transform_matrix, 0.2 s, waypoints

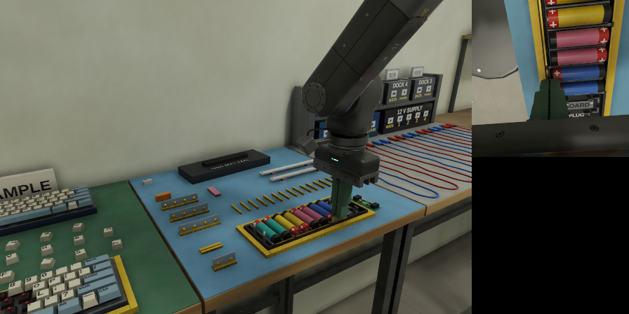R 389 -23 33, 0 0 -100, 100 0 0, 1. Base. Camera 17 410 337, 82 -46 -34, -50 -87 -2
matrix: 0.004 1.000 0.002 0.389 1.000 -0.004 -0.001 -0.023 -0.001 0.002 -1.000 0.033; gripper: 0.001
base: 0.000 0.000 0.000

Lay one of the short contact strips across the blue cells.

matrix: 0.004 1.000 0.003 0.389 1.000 -0.004 0.000 -0.023 0.000 0.003 -1.000 0.032; gripper: 0.013
